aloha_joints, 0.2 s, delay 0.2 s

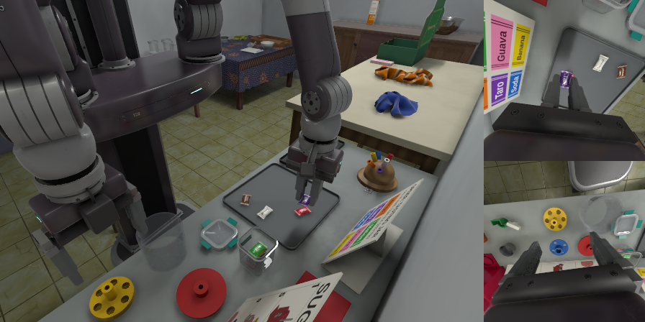R joints 20 13 34 122 0 12 -20, 309 -281 140, 0 0 -100, 0 100 0, 94. L joints -17 44 24 83 -1 28 111, 475 63 80, 1 0 -100, -100 -6 -1, 20. Torso joints 618. Base. Camera 608 -345 468, -49 64 -59, 80 60 0
[-0.298, 0.769, 0.425, 1.448, -0.014, 0.491, 1.942, 0.22, 0.353, 0.228, 0.588, 2.123, -0.005, 0.204, -0.349, 1.00, 0.618, 0.000, 0.000, 0.000]

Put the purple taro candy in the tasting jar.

[-0.514, 0.804, 0.374, 1.368, 0.004, 0.582, 2.037, 0.18, 0.354, 0.228, 0.587, 2.123, -0.002, 0.204, -0.352, 1.00, 0.618, 0.000, 0.000, 0.000]
